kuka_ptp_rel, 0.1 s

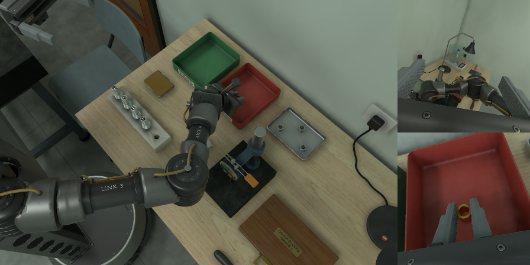R joints 76 34 -92 77 -38 -36 -62, 751 -271 48, 70 -1 -71, -2 -100 0, 20. L joints 100 15 -45 129 -63 -27 -41, 407 -97 556, 37 -93 -7, -92 -37 10, 110. Torso joints 805. Camera 304 -660 1063, 23 34 -91, 75 -66 -6

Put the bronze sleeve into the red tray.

R: PTP_REL {A1 -0.52, A2 -0.17, A3 -0.27, A4 -0.45, A5 0.89, A6 0.06, A7 -0.45}
R: GRIP(12.8)
L: PTP_REL {A1 -0.06, A2 0.01, A3 0.01, A4 -0.04, A5 0.03, A6 0.02, A7 -0.09}
